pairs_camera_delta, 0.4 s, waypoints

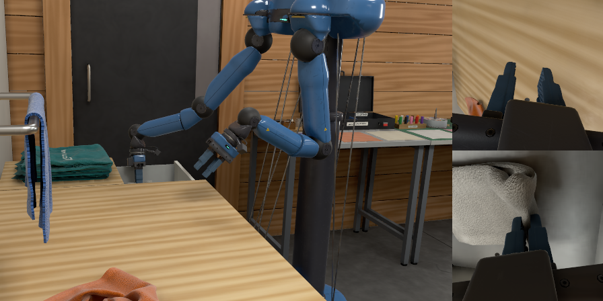R -381 144 2263, 5 100 -3, -32 5 95, 9. L -77 62 1655, -68 74 -5, 67 64 39, 29. Base. Camera 1384, 4 -97 -23

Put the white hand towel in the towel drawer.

R: position x=-5 y=-15 z=+13 rotation rx=-2.1 ry=+0.1 rz=-0.8 grip=-3 | L: position x=+0 y=+0 z=+0 | base forward=+0 left=+0 turn_left=+0.0
